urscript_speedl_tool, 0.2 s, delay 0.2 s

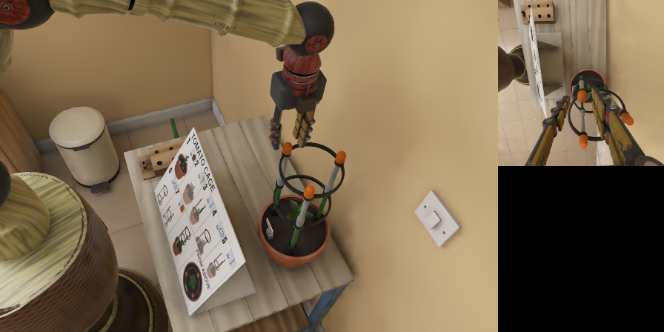R 113 679 554, 0 100 0, 94 0 35, 44. Base. Camera 1838, 3 82 57, 100 -4 0

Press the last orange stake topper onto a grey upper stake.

speedl(in_tool([0.017, -0.164, -0.067, 0.00, 0.00, 0.00]), a=5)
rq_move(171)
set_base([0.000, 0.000, 0.00])
